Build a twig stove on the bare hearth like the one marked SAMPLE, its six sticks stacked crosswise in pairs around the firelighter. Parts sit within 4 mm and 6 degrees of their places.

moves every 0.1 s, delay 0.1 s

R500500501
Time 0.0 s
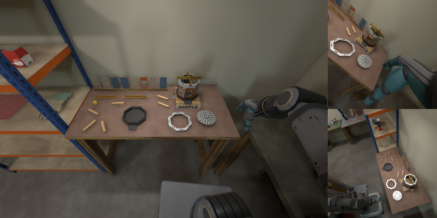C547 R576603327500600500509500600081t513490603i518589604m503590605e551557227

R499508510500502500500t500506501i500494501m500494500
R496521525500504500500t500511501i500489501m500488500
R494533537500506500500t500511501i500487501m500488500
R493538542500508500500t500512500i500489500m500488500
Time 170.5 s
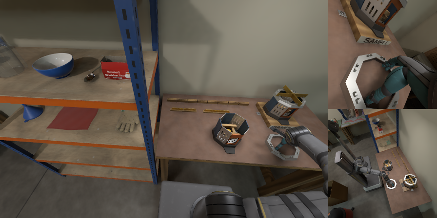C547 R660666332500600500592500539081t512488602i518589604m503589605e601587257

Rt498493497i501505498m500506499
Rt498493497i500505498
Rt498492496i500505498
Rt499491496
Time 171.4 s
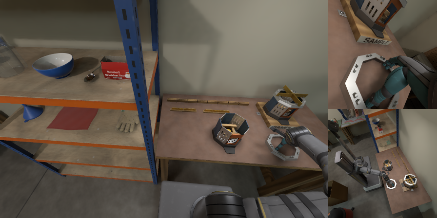C547 R660666332500600500592500539081t511488602i519591603m505590605e601587257

R499488500
R497476501500501500500
R493462502
R488456503500501500500
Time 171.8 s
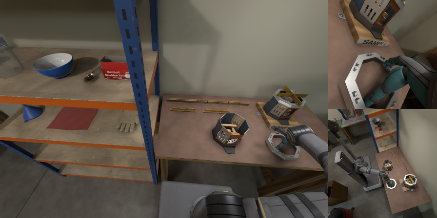C547 R659663332500600500592500538081t513488603i519592603m505591605e600586256

R480454505500501500500
R474457507500502500500
R467462508
R463466509
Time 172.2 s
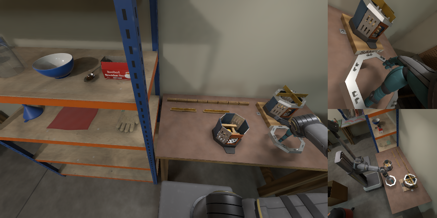C547 R653647333501600500593499537081t513488603i519592603m505591605e595577254

R459471510500501501500
R457474511500502501500
R455478511
R454480512
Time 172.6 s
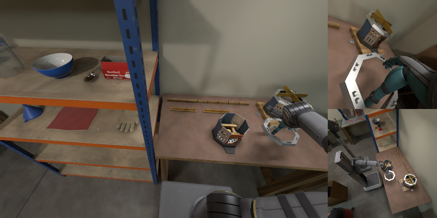C547 R639635337500600500594499535081t513488603i519592603m505591605e587568254

R453483512500501500500
R452486512500502500500
R451490512
R451493512
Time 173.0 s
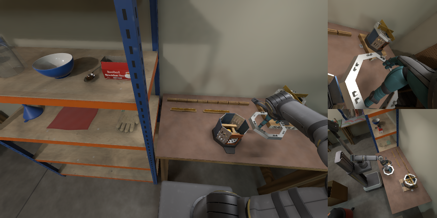C547 R621629341501600501594499534081t513488603i519592603m505591605e579562256

R451496512499501501500
R451498512499502501500
R452501512
R455504511500501500500
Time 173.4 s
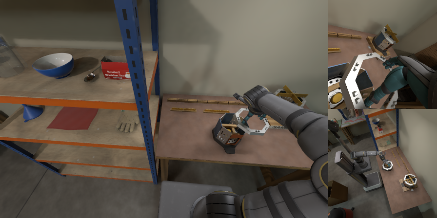C547 R601627346500600500595500531081t513488603i519592603m505591605e571557261

R467510508
R481513505
R493511503
R498505501
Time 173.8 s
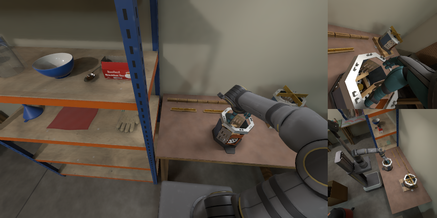C547 R590630348500600500595499531081t513488603i519592603m505591605e569557264

hold
hold
hold
hold
R501501501499500499500
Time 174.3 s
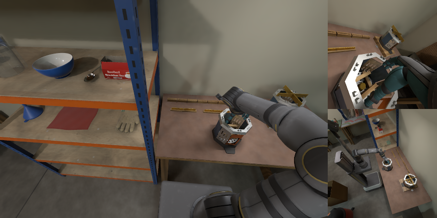C547 R589632349500600500595500531081t513488603i519592603m505591605e570557265

R501503501498500499500
R502505500497500498500
R501505500497499499500
R501505500
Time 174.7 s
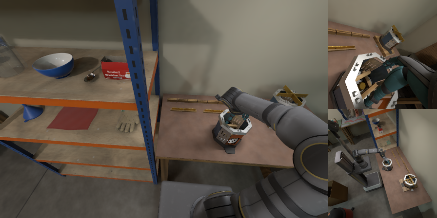C547 R589633348502600497595499531081t513488603i519592603m505591605e570558266

R500505501
R501505500
R501505500
R500505500
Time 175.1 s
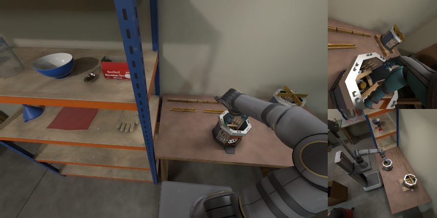C547 R590635348502600496595499532081t513488603i519592603m505591605e571558267

R500505500
R500505500
R500504500
R500503501
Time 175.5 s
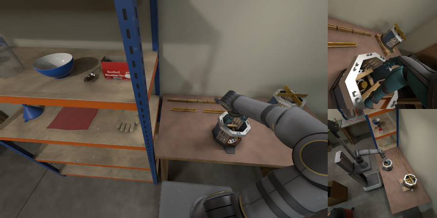C547 R590637348502600496595499532081t513488603i519592603m505591605e572559268

hold
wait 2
R500500500t500509502i499486503m498493500
R500499500t500514502i499480503m498487500
R500498500t500515502i499481502m499487500
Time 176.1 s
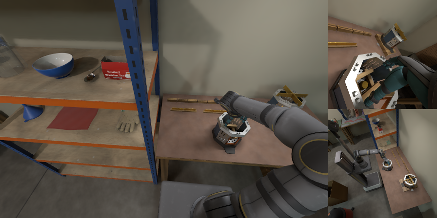C547 R590638349502600496595499532081t513488602i519590603m505590605e572559268

R501496500i499487500m500488500
R501491500t500507500i500488500m500488500
R500485501i500488500m500488500
R495480505500497499500t500502498i500489500m500488500
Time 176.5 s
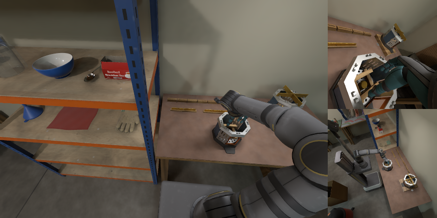C547 R590636348502600496595499532050t513505606i518566605m503571605e571558267

R490478510500493499500t500507499i500495500m500488500
R477482522501486500500t500511500i500496500m500495500
R465490532501479500500t500512500i500498500m500495500
R457498540502475500500t500505500i500499500m500499500
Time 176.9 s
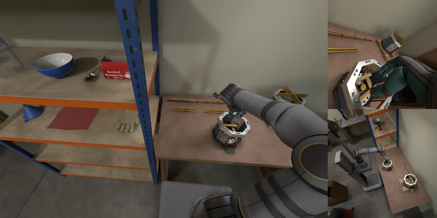C547 R584629354503600497590499543033t513513604i518557605m503560605e570558268

R455505542502473500500t500503499i500497499m500496499
R455510542503472500500t500501500i499500500m500498500
R456515541503472500500t500504500i500501500
R456519540503472500500
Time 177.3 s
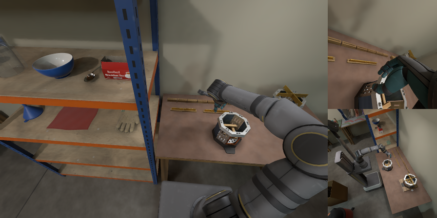C547 R570630367504600500574497567026t513518604i518555605m503557605e573561275

R457523540503473500500t500503500i500498500m500499500
R459527539503473500500i500500501m500500501
R460531538503472500500t500503500i500499500m500499500
R461533536503472500500t500501500i500501500m500501500
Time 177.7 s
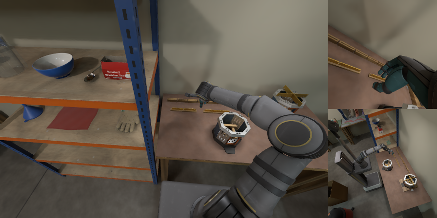C547 R553638382503600504546495589022t513521604i518556605m503556605e575570288

R463535534503473500500
R469537529503478500500m500501500
R477537522502483500500
R487526512
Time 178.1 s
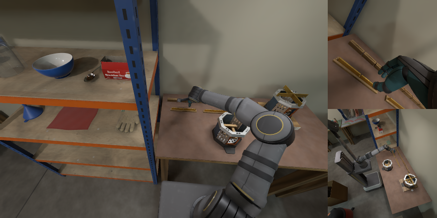C547 R539652396502600508512492599022t513522604i518557605m503557605e574584302

R496512505501496500500
hold
hold
hold
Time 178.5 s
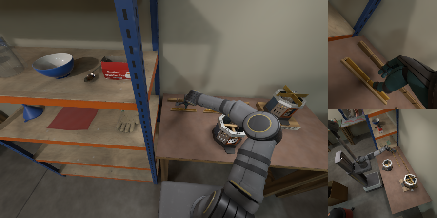C547 R536657398502600509506491599022t513522604i518557605m503557605e574587304

hold
hold
R501508499500501501500t500504500i500495500m500495500
R502516499500502501500
R503520499500502501500t500504500i500495500m500495500
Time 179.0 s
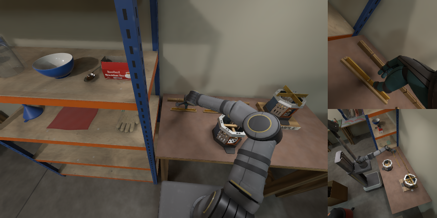C547 R537660398501600509507491599016t513525604i518553605m503554605e574588304

R502516500t500504500i500494500m500495500
R501509500t500504500i500494500m500495500
R500503500t500504500i500494500m500495500
Rt500504500i500494500m500494500
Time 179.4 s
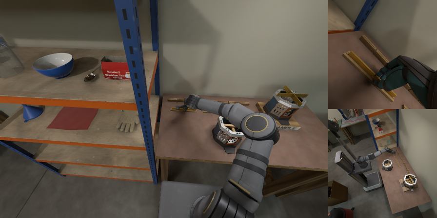C547 R537664398500600509508491599007t513529604i518548606m503549605e574589305

Rt500504500i500495500m500494500
Rt499504500
Rt500502499i500497499m500499499
Rt500506498i499495498m500499498
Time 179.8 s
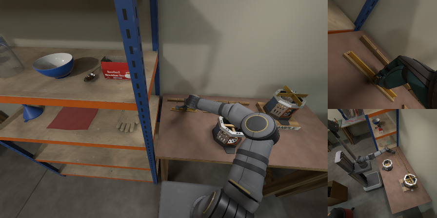C547 R537664398500600509508491599000t513531605i518544606m503544606e574589305

Rt501510496i499492497m500497498
hold
Rt501510496
hold
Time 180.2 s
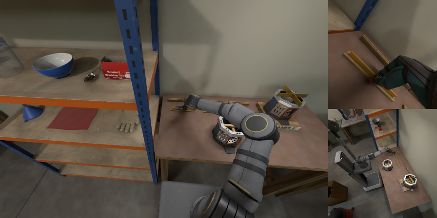C547 R537664398500600509508491599000t513532604i518543606m503544605e574589305

R500498500
R501490499
R502478499
R505464496
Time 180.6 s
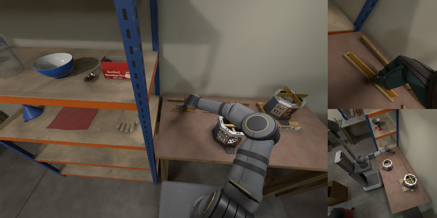C547 R537662398501600509508491599000t513532604i518543606m503544605e575589305

R509453493
R516449486
R523450480499500501500
R531455473
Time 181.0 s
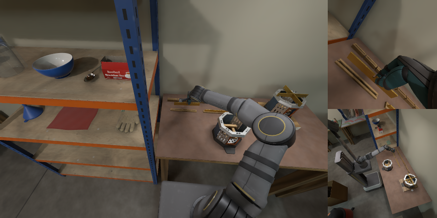C547 R541646394500600509508491599000t513532604i518543606m503544605e577582298

R536460469
R539467466
R541471464499500501500
R543476463e521496452
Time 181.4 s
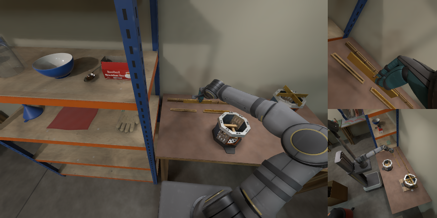C547 R554632383500600509508491599000t513532604i518543606m503544605e583573283

R545480462e521502452
R546484461e521507452
R547488460498500501500
R547492460
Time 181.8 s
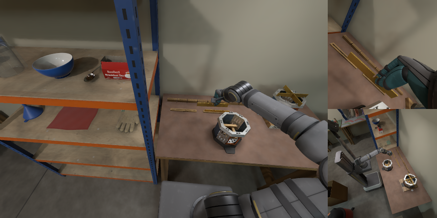C547 R572624366499600508508492599000t513532604i518543606m503544605e592573260

R547497460
R545501462
R540505465e510522463
R529510476e507518475
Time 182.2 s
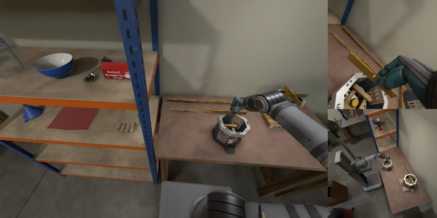C547 R589624352498600507508493599000t513532604i518543606m503544605e596580245

R517514486
R507511495
hold
hold
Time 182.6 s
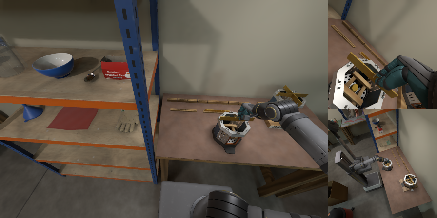C547 R593627348498600507508493599000t513532604i518543606m503544605e597583241

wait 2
R501502501501500501500
R501504501503499503500
R501506500503499503500
R501506500503500502500
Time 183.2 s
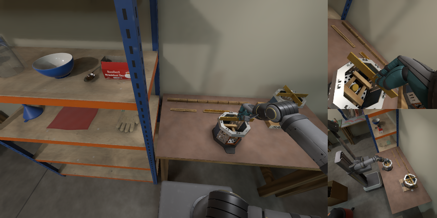C547 R593629349496600509508491599000t513532604i518543606m503544605e598584240

R500506501502500501500
R500506501
R500506501
R500506500
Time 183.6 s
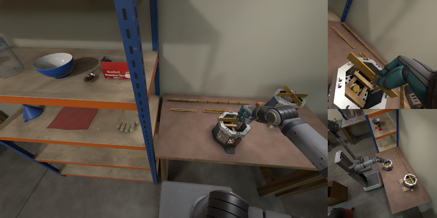C547 R593631349495599511508489599000t513532604i518543606m503544605e598585239

R500504500
hold
hold
hold
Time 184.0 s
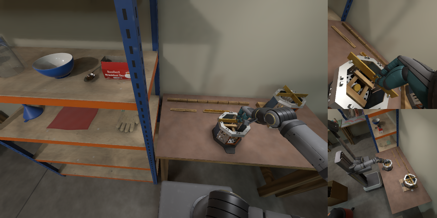C547 R593632349495599511508489599000t513532604i518543606m503544605e598586239

R500500501t500505499i500496499m500498499
Rt500499500i500499500m500499500
R500498501i500501500m500501500
R500497501t500499500i500502500m500502500
R500491501t500499500i500505501m500503500
R500485503t500498499i500505500m500504500
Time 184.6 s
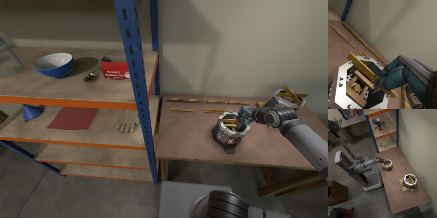C547 R593632349495599511508489599002t513530604i518543606m503544605e598585239

R500480515499500500500t500491500i500515499m500510500
R500481530497500499500i500514499m500510500e503493533
R499489546496500499500t500495500i500512499e503494550
R499500555496501498500t500499500i500504500e501498560
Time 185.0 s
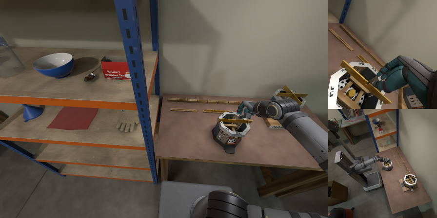C547 R593625355495599509507491599020t513522604i518555605m503555605e599583250

R500513559496501498500
R500523557496501498500
R500532553497500498500
R499539548497500498500
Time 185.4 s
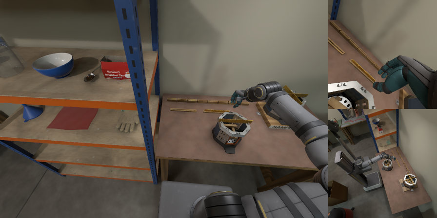C547 R593628374497600504508497600022t513522604i517557606m503556605e598584267

R500546542497501498500
R500551535496501498500
R500552525497501498500
R500547515498500498500e493516521
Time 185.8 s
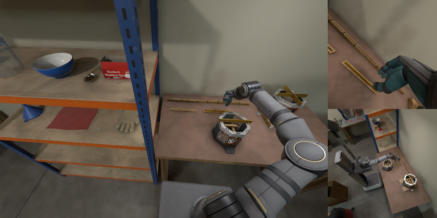C547 R593647391498600498508503600022t513522604i517557606m503556605e594595288

R500531506e496507510
R501514502
hold
R500500500
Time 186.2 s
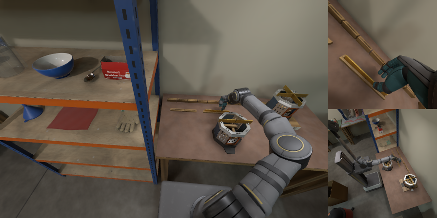C547 R593657393500600496508504600022t513522604i517557606m503556605e593597291

hold
R500501500t500502500i500496500m500497500
R499508500t500504500i500494500m500495500
R498516500i500493500m500495500
R498519500t500504501i500493500m500495500
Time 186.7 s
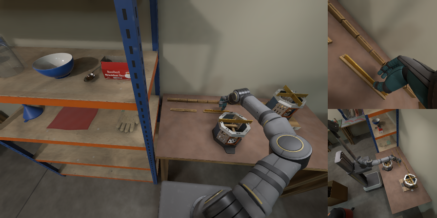C547 R593658393500600497508503600018t513524604i517554606m503554605e593598291

R499517500t500503501i500493500m500495500
R499510500t500504500i500493500m500495500
R500504500501500500500t500506499i500494499m500494499
Rt500507500m500494500
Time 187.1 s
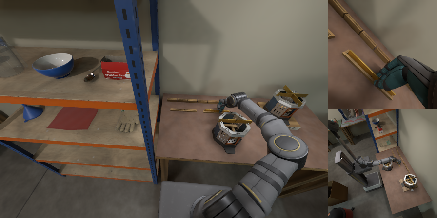C547 R592664393500600497508503600005t513528605i518545606m503547605e593600292

Rt500505500
R500499500t500503499i500496499m501500500
Rt500507497i499493498m501499498
Rt501510496i499491497m501498498
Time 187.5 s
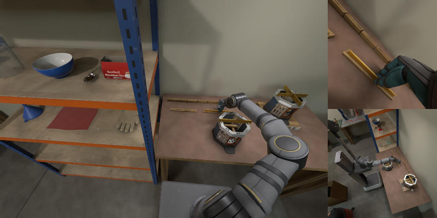C547 R593664393500600498508502600000t513531605i518544606m503544606e594600292

hold
Rt501511496i499491496m500496498
hold
Rm500497499
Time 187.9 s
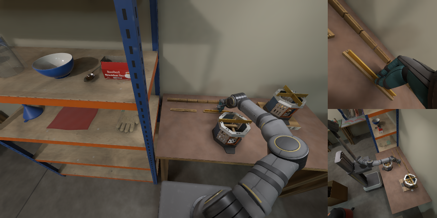C547 R593664393500600498508502600000t513532604i517543606m504543605e593600292

R500498499
R500489499
R500477499500503500500
R500462498500513500500
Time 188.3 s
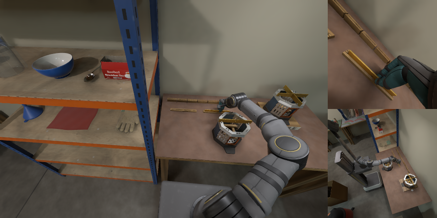C547 R593663393500600498508502600000t513532604i517543605m504544605e594599291

R500452497501524500500
R499445495502532500500
R499444491502534500500
R499445484502535500500
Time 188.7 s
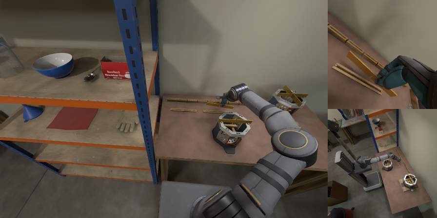C547 R593645392499600499538501592000t513532604i517543605m504543605e587583289

R499448477502535500500
R498456467502535500500
R498464458502535500500
R498474450502535501500
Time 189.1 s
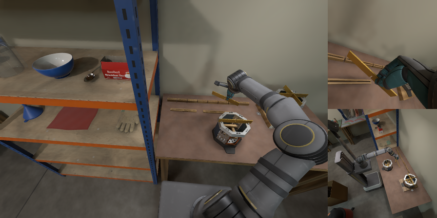C547 R592628385500600503571499571000t513532604i517543605m504543605e580572285

R497481446502535501500
R497488443501535501500
R497493443501535500500
R497498444501534500500
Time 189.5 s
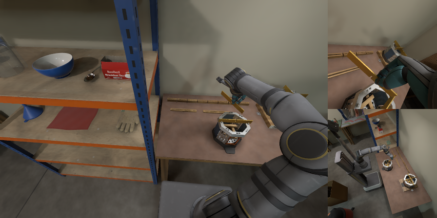C547 R591620363501600507596497527000t513532604i517543605m504543605e568558272

R497502448501531501500
R498508461500521501500
R499513476499510501500
R500511490
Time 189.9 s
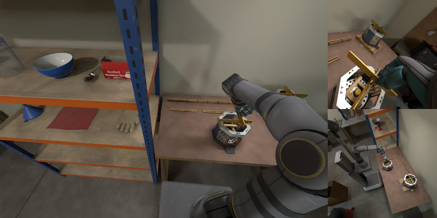C547 R590621347503600508600497495000t513532604i517543605m504543605e560554266

hold
hold
R500500500
hold
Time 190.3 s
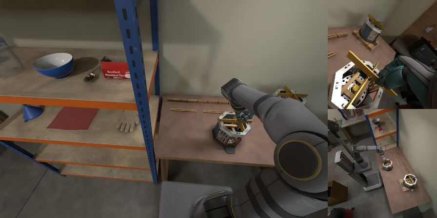C547 R590623344503600507600498493000t513532604i517543605m504543605e559553265

hold
R502502501499500501500
R502504501499501502500
R503505501498501503500
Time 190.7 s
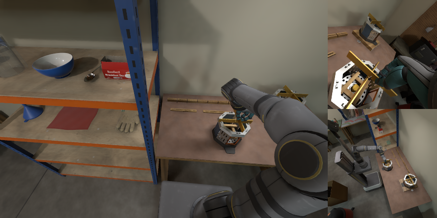C547 R590624344502600506600498492000t513532604i517543605m504543605e559553266

R502505501
R501506501
R500505501
R500504500
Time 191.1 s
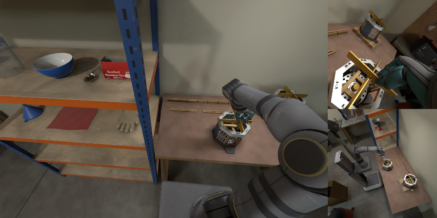C547 R590626344500600505600500492000t513532604i517543605m504543605e562555267

hold
hold
hold
hold
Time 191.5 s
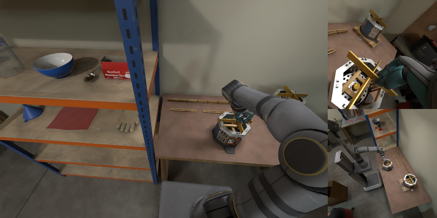C547 R590627344500600505600500492000t513532604i517543605m504543605e563555267

R500501501
R500503501500500501500
R501504501
R501505501
R500505501
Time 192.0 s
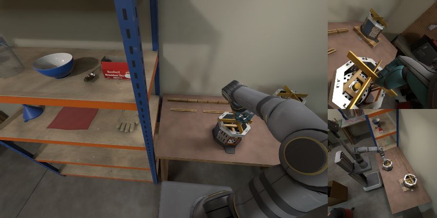C547 R590628344499600505600501492000t513532604i517543605m504543605e563555267

R500504500
R500502500
R501501500
hold
